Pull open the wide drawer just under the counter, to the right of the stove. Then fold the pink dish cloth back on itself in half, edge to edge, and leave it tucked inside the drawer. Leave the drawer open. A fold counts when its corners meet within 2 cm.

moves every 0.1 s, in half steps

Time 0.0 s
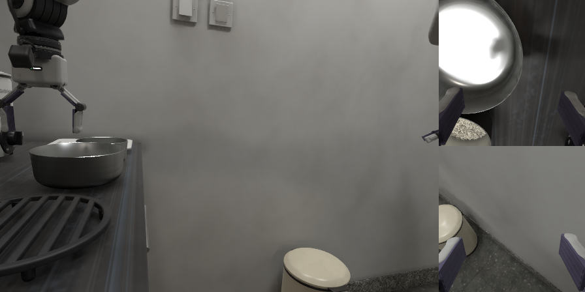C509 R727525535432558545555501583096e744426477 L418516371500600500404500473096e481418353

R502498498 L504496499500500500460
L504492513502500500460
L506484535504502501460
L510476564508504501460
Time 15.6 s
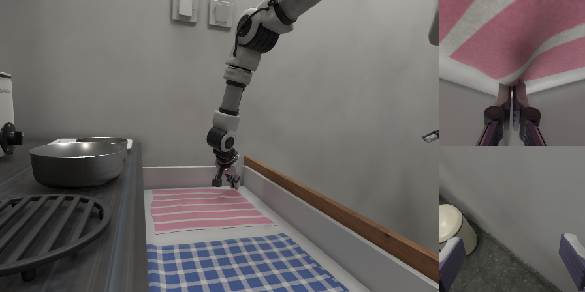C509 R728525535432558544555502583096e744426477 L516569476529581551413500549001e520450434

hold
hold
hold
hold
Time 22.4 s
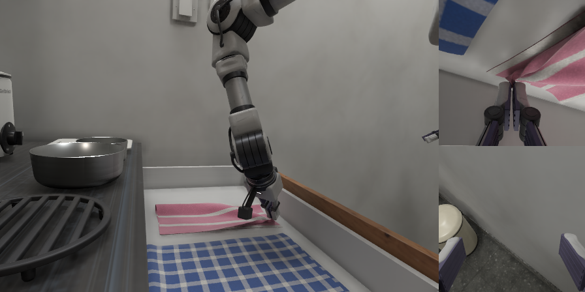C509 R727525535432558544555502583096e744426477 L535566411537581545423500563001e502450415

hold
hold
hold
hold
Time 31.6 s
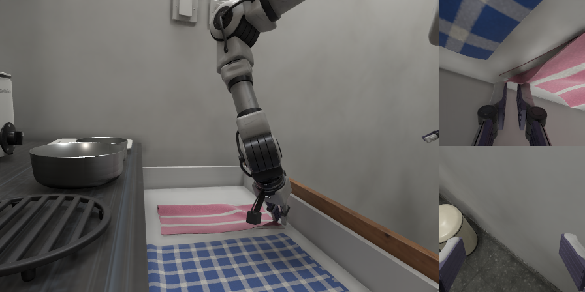C509 R727525535432558544555502583096e744426477 L539565407537581545423500563011e504453415

L485450481
L480460474
L485478481
L493492491
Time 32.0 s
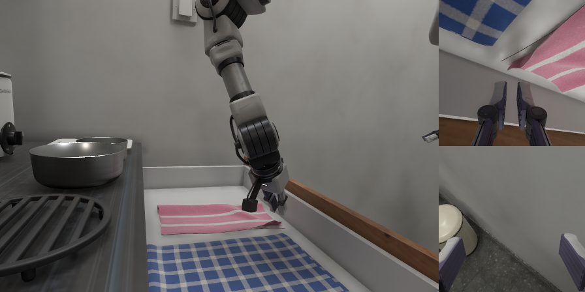C509 R727525535432558545555501583096e744426477 L536558403537581545423500563012e495445408

hold
hold
L501502506500490500500
L500504512500480500500
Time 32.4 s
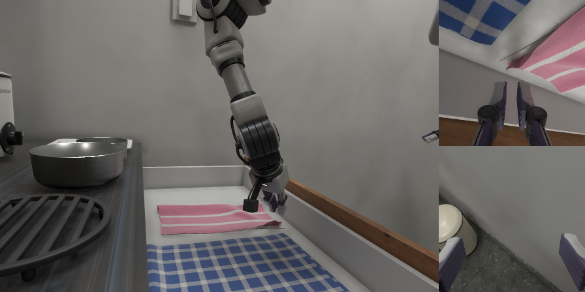C509 R727525535432558544555502583096e744426477 L536559404535581547420500560011e496445408

L499506518498470502500
L498508522498466502500
L498508524498464502500
L498508522498464502500
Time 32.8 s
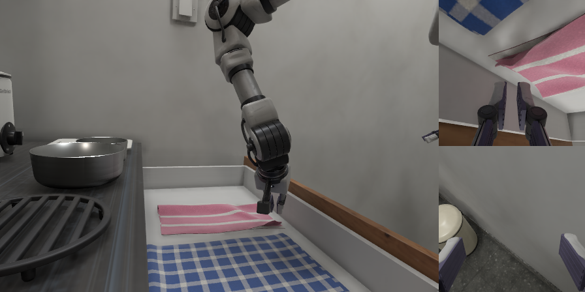C509 R727525535432558544555502583096e744426477 L536561409523583552408500540011e501448414

L498508522498464502500
L498510522498466502500
L497516516498472502500
L501522506498480502500
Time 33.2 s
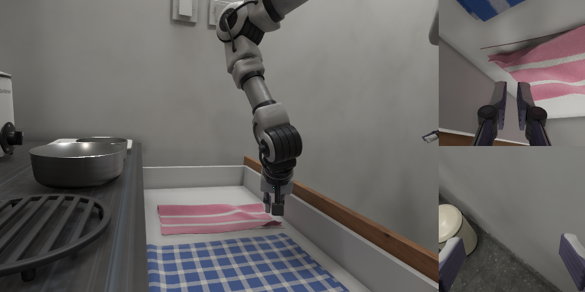C509 R727525535432558544555502583096e744426477 L535563413510584554402500519011e507452421

L506524491
L509520479
L513514468
L514506466
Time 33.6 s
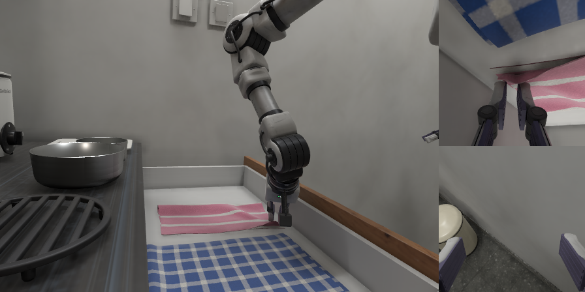C509 R727525535432558544555502583096e744426477 L538567409509584554401500516011e512458422

L513506472
L510508477
hold
hold
